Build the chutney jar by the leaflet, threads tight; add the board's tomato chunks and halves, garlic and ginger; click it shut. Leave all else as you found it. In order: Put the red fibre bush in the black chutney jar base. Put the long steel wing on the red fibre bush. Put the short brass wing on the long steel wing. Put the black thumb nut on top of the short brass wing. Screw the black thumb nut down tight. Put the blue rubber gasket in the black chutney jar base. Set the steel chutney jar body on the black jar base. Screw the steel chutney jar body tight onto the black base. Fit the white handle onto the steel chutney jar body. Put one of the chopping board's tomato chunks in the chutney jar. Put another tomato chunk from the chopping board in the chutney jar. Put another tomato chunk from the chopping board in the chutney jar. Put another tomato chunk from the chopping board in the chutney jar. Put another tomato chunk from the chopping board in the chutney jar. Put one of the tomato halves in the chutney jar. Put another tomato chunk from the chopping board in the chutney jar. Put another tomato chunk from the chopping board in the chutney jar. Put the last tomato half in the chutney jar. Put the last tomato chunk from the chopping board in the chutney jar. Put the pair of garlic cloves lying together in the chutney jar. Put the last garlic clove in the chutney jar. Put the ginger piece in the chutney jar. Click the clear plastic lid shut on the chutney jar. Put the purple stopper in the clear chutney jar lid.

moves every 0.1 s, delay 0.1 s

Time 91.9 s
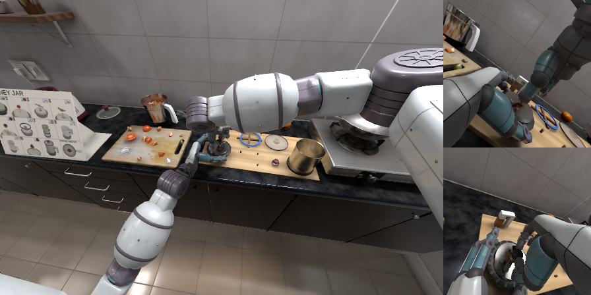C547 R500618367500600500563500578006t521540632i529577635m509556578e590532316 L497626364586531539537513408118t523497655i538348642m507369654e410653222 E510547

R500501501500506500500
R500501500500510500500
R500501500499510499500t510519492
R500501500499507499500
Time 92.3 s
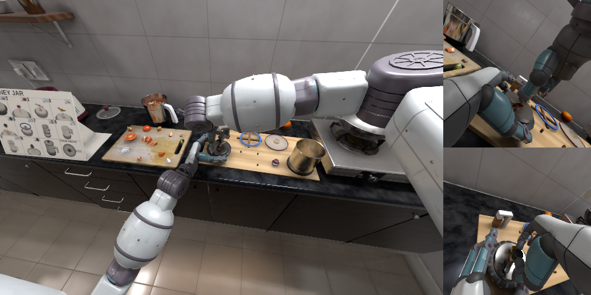C547 R500617367500600500570500571006t520540632i530577635m509556578e588534317 L497626364587531539537513408118t523497655i538348642m507369654e410652222 E510547

R500501500500505500500
R501502500500503500500
Rt512519491
hold
Rt509514494i500485492
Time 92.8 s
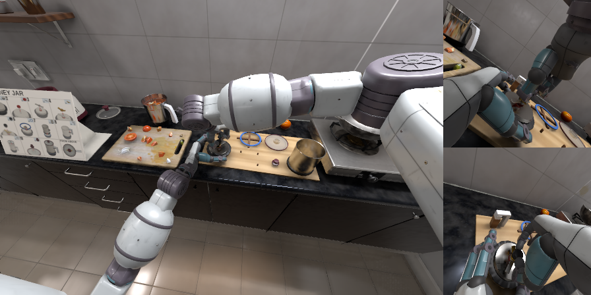C547 R500617367500600500572500570007t521539632i529577635m509556578e587534317 L497626364587531539537513408118t523497655i538348642m507369654e409652222 E510547

Rt503505499i499495498
Rt500499500i500501500
R501502500
Rt499499500i501501500
Rt500499500i500501500
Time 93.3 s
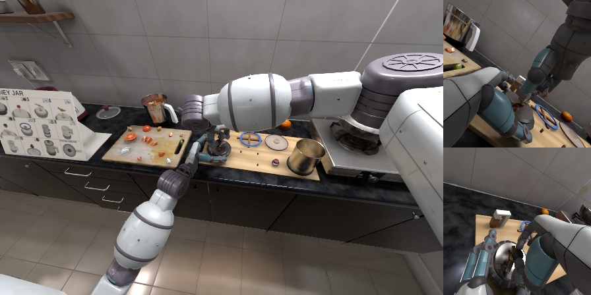C547 R500618367500600500572500569009t520538632i530579635m509556578e587534317 L497626364586531539537513408118t523497655i538348642m507369654e410653222 E510547

Rt500497500i500503500
Rt501494501i499506500m500499504
Rt503493502i497505500m500498509
Rt503497501i497503500m500498509
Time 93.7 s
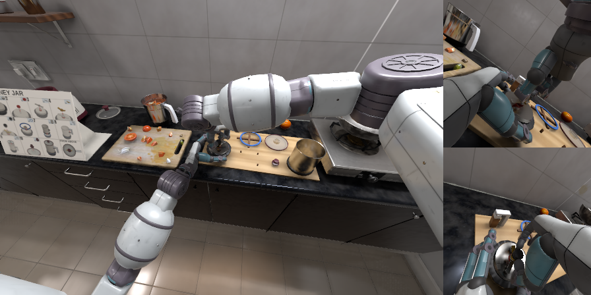C547 R500618367500600500573500569017t522532633i528584635m509554584e587535317 L497626364586531539537513408118t523497655i538348642m507369654e410653222 E510547

R500498500m500499509
R500490500t502502500i499499500m500500506
R502482502t501501500e502488499
R512480507m500501502e510484496
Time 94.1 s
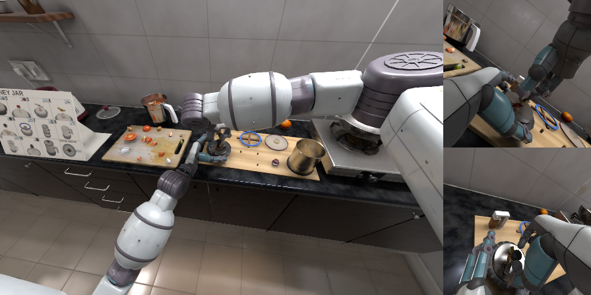C547 R500614367500600500573500569016t524533633i526584635m509554591e587532317 L497626363586531540537513408118t523497655i538348642m507369654e410653222 E510547

R524485513i499500500
R537493520500503500500m500500501
R545502524500506500500
R547507526500507500500e524501490
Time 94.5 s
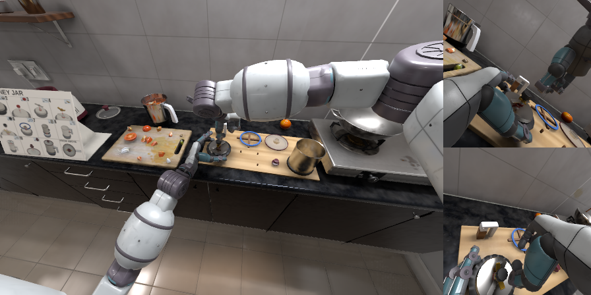C547 R517611376500600500576500564016t524533633i525584635m509554593e597530313 L497625363586531540537513408118t523497655i538348642m507369654e410653222 E510547

R547508526500507500500e523502490
R546508525500507500500e522504490
R542511522500506500500e519506491
R532514518e512505494
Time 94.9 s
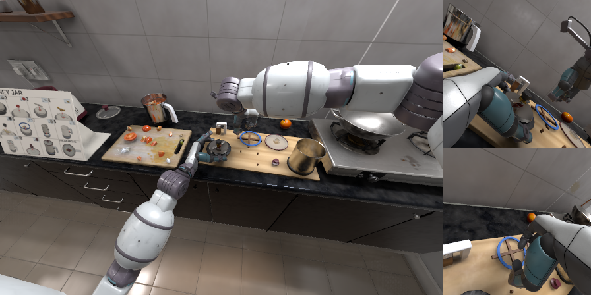C547 R535614385500600499582501557016t524533633i525584635m509554593e606531309 L497625363586531540537513408118t523497655i538348642m507369654e410653222 E510547

R522518512
R511514506
R503507502
hold
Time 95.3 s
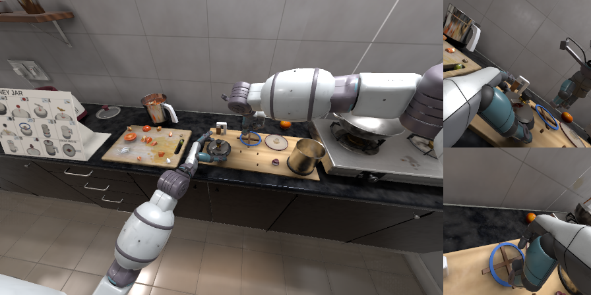C547 R540619388500600500582500557016t524533633i525584635m509554593e608534308 L497625363586531540538513408118t524497655i538348642m507369654e411653222 E510547

R499501499
hold
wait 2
Rt501497505i500505507m500500505
Rt501485516i501519517m499506527
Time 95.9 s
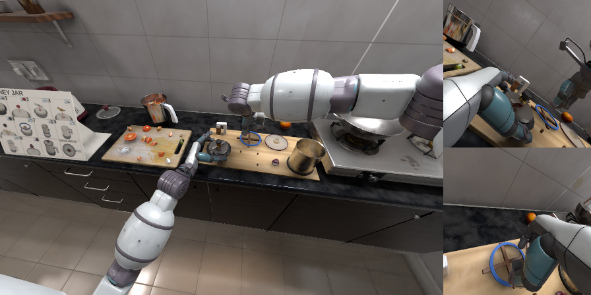C547 R540619387500600500582500557017t524532634i525585637m509554594e608534308 L497625363586531540538513408118t524497655i538348642m507369654e411653222 E510547

Rt500472520i505535519m498535553
Rt499464514i507538510m498563553
Rt498469504i506523502m498561534
Rt498482499i504509499m504545510
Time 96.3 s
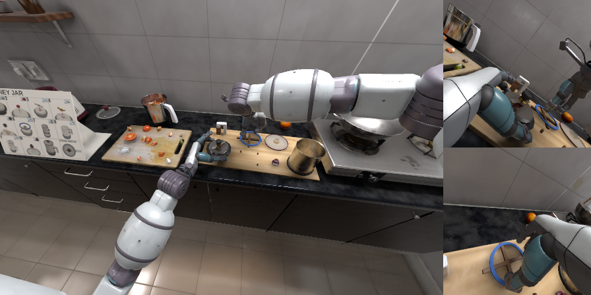C547 R540619387500600500582500557089t524501654i530623655m506597651e608534308 L497625363586531540538513408118t524497655i538348642m507369654e411653222 E510547

Rt498490498i502504499m503522501
hold
hold
hold
